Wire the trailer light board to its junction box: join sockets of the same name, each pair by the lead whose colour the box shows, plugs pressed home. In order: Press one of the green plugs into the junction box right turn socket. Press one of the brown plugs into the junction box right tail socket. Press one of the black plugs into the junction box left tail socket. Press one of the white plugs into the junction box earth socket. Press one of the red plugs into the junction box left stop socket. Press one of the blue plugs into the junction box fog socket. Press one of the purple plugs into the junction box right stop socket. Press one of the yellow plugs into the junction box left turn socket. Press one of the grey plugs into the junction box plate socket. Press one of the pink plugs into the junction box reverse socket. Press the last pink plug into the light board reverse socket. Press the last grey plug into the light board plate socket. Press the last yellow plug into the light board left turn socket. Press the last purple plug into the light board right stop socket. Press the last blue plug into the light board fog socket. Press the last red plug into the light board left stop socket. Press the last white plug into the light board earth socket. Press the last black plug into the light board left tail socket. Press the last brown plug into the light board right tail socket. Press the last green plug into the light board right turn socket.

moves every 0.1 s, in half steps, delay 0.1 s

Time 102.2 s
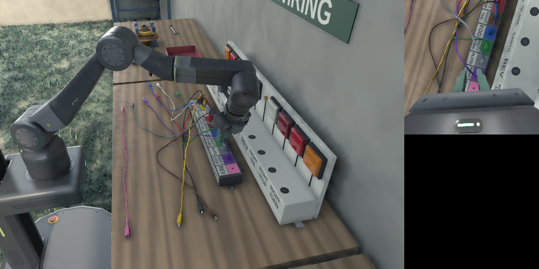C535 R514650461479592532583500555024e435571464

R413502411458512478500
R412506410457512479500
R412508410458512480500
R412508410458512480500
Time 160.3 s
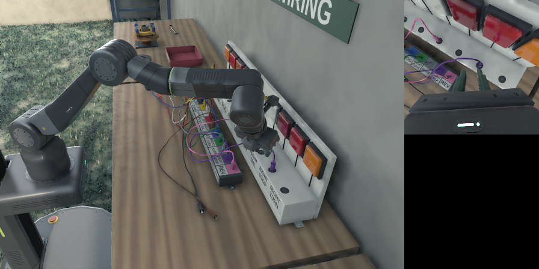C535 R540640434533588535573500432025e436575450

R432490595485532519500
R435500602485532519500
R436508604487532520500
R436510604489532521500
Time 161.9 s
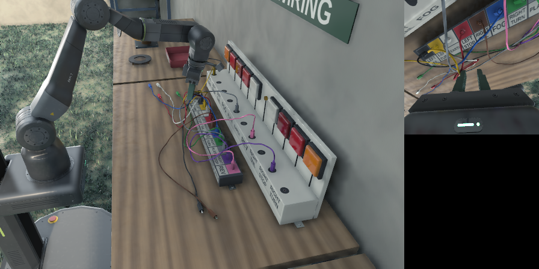C535 R486645522481598503484500401025e412557498

R437512611510536523500
R437512611511536522500
R437512611513536523500
R437512611516536522500
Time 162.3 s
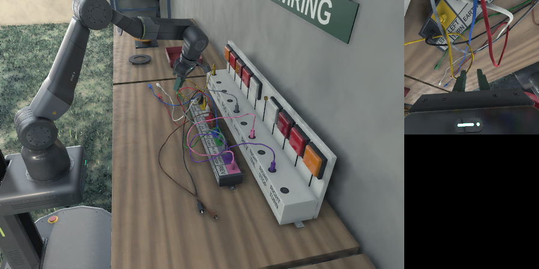C535 R470648550464592517456500410025e411559506

R440514611518536521500
R438518610518536521500
R437526607519536519500
R439534603520536517500
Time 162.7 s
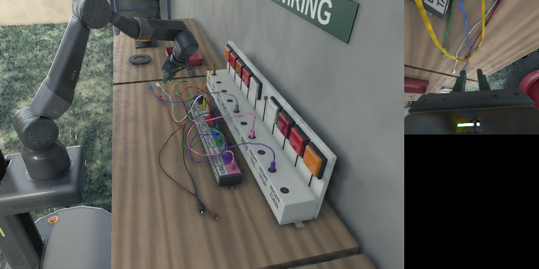C535 R456652574457582537434500425025e408560512

R442540601521536516500
R443544599522536514500
R443546595523536512500
R445546591524536510500
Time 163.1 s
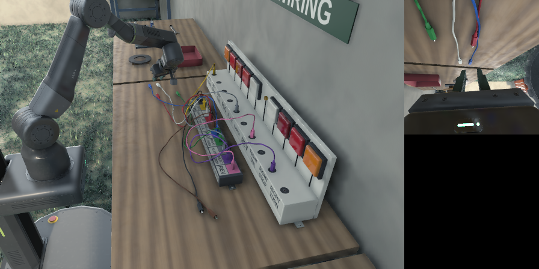C535 R445659595460572557418499443025e406562518

R456538574520530506500
R469526549514520503500
R484514526508512502500
R494506511504506500500
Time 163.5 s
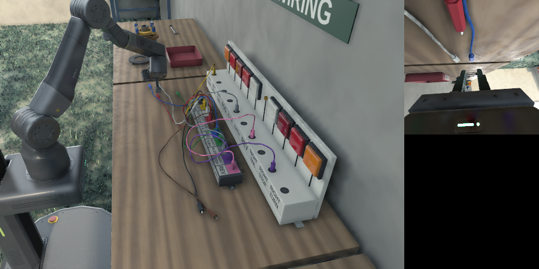C535 R433669614471559575407500464025e403565525

hold
hold
hold
hold
hold
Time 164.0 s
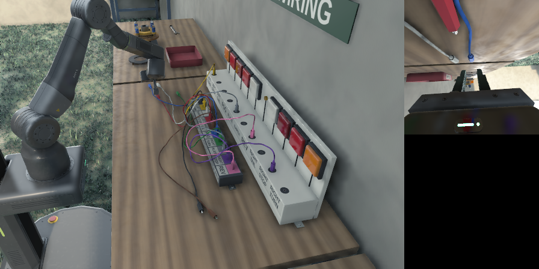C535 R432670615473557577406500467025e403565526

R500498496
hold
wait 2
R498508499
R497518501
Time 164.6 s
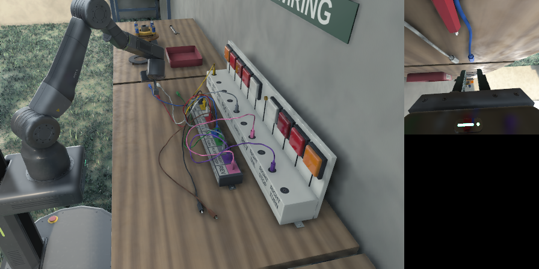C535 R432670615473557577406500467025e403565526

R496526503
R495530502500498500500
R496526500
R498520499502500501475
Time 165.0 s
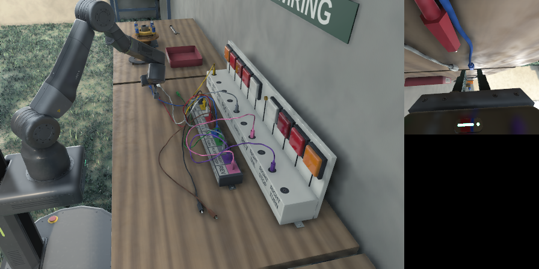C535 R432677616472558577406500466025e405569528

R499510497
R499502497500500500500
hold
R499494497
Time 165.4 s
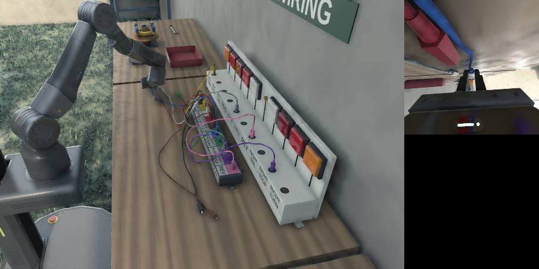C535 R432679616472557577406500466013e407570530

R497478496498496499500
R493460487494490499500
R480456449486476493500
R465462407479462489500
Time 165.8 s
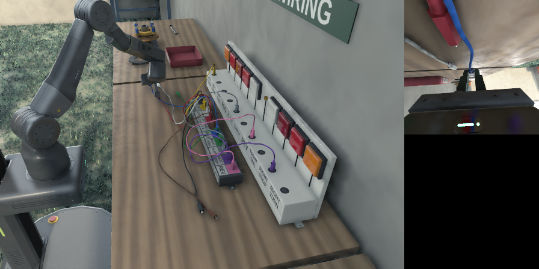C535 R431674614468560573408500460013e405568528

R457466385476454485500
R456470377475452482500
R465474373474452480500
R477476372475452478500
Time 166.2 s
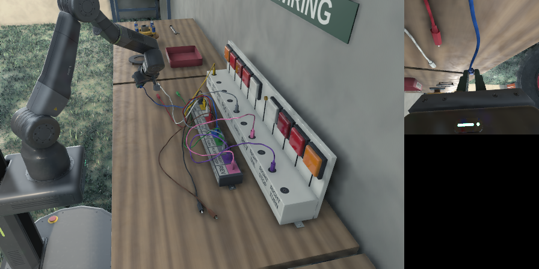C535 R422667589456576549426501432013e397558518

R493478372479452475500
R505480371482450475500
R519482370484450474500
R533482373487452473500
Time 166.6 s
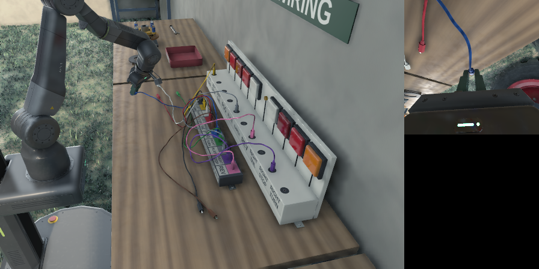C535 R422662561459589521456501410013e389550508

R545478384489452469500
R556474398492450469500
R571468422494450468500
R583462446498452470500
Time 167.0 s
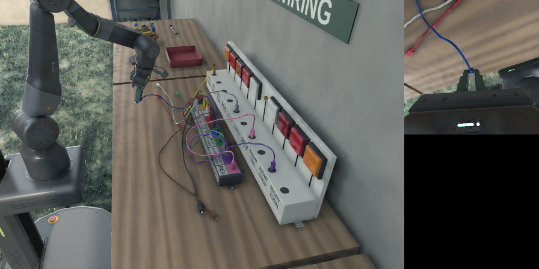C535 R433657538476597503491501400013e384545498

R598454473501452469500
R609450490503452468500
R616448502507452470500
R620448509510452469500
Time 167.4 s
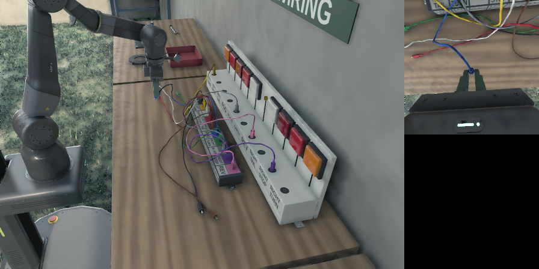C535 R454647533498600500527501404013e384544494

R623452515513452471500
R623458520515452472500
R625468525518452474500
R625476532520454474500
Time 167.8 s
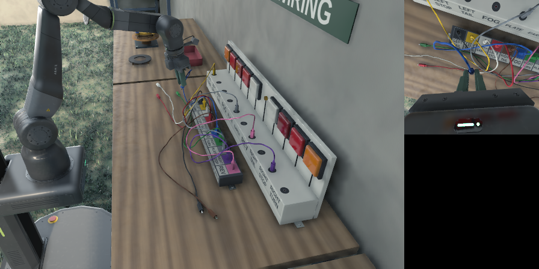C535 R481637537517598513560500420013e391546495

R626480535523454478500
R623484533525454479500
R618506521525454482500
R609534508526456484500
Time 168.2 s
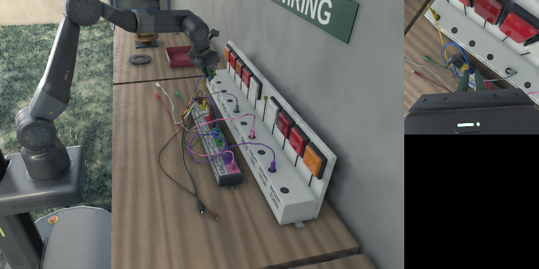C535 R509634544523591536584500445013e407554497

R591562489524462488500
R568578479518472491500
R536570483512484495500
R511550492
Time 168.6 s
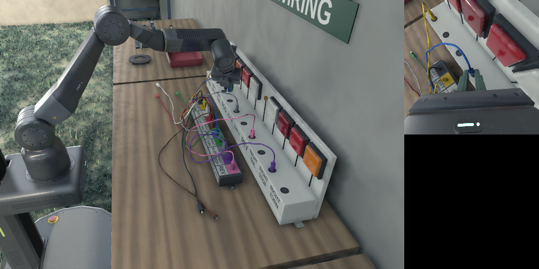C535 R526646542518583553594500467013e427568495

R499526497
R498510499500500500500
hold
hold
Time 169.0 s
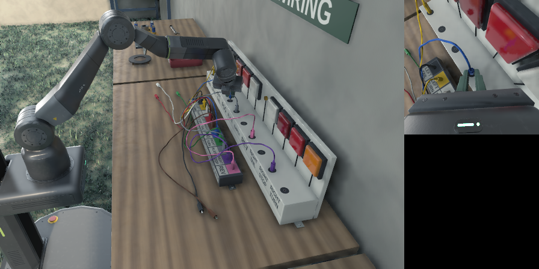C535 R528653541518582555595500469013e431571495

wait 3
R497500501
hold
R497498501
hold
hold
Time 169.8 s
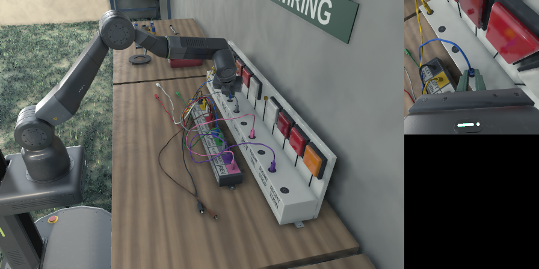C535 R527653542517582555595500469013e431571495

R498504499
R498510499
R498514499501500498500
R498516499
R498518499
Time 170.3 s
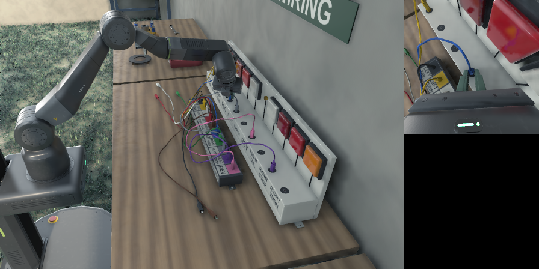C535 R527655542518581555595500469013e431571495

R498522499
R498526499
R498524499
R498518499
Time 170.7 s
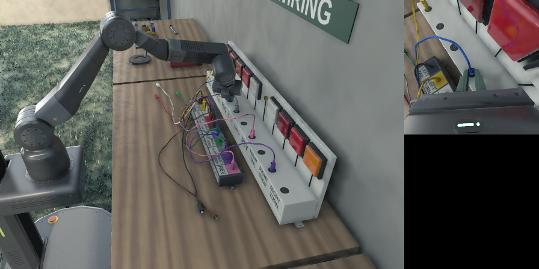C535 R527657542519580557595500469013e432572495

R496510498
R496502498
R496496498
hold
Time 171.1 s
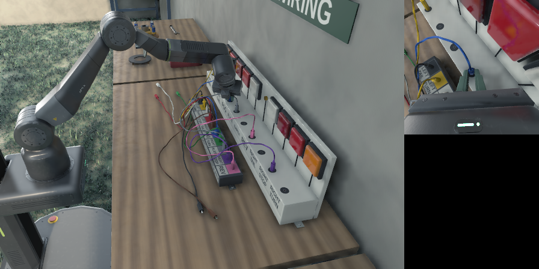C535 R527657542519580557595500469013e432572495

R498494499
hold
hold
R496494498500500500511
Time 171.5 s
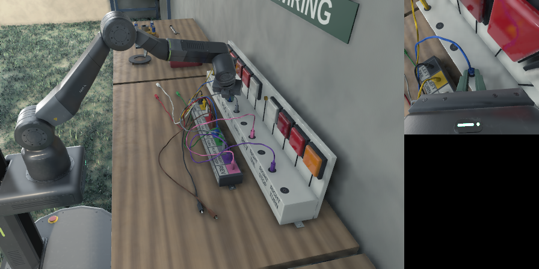C535 R527657542518581555595500469013e431572495

hold
hold
hold
R498492495499502502500
R496476486496508503500
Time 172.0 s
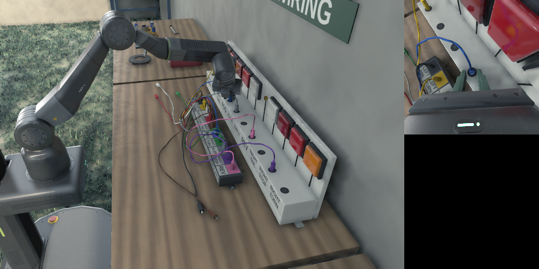C535 R527656541518581555595500469024e431571495

R486454479491516504500
R475434475484526505500
R464428483479534509500
R449436498477540513500
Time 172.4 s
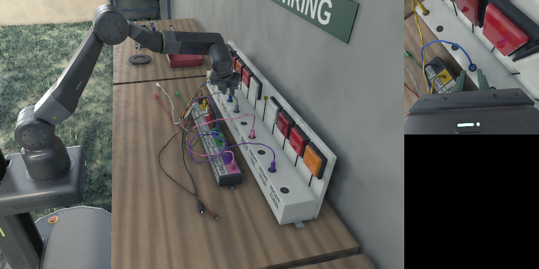C535 R524647538521586547591500458024e425565495

R441452514476544515500
R434466526477544517500
R432480534478544520500
R432492539481544524500
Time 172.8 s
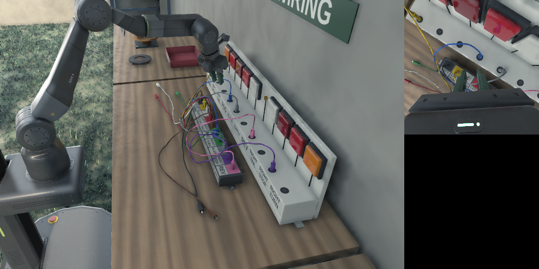C535 R512636540523594524573500432024e413558499

R430500542482546525500
R429504544484546526500
R431502545489544526500
R431502545490544527500
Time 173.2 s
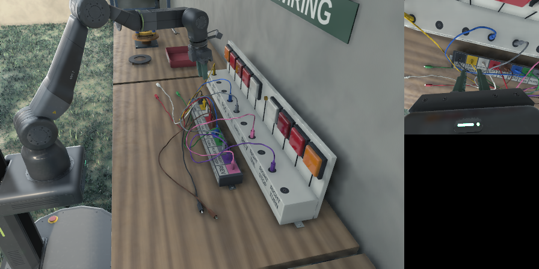C535 R499636548512599507549500413024e409559508

R431502545492544528500
R433504546494544529500
R434502544498544530500
R434502544500546530500
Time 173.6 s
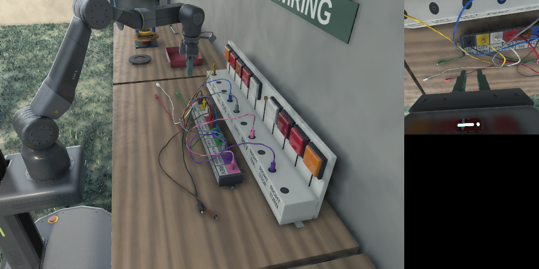C535 R484636558493600498518500402024e409562515

R434502544502546530500
R434502544505544530500
R437508542507544529500
R441514539510544528500
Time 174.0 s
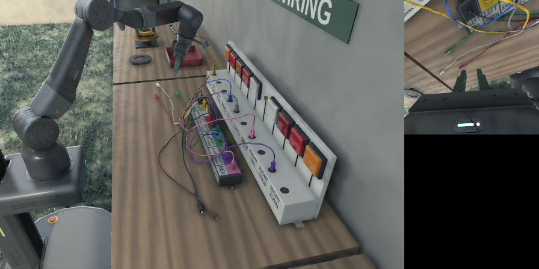C535 R468637570469595506479499402024e409563518

R448526534513544527500
R456538529516546526500
R462550525516546525500
R466560521520546522500
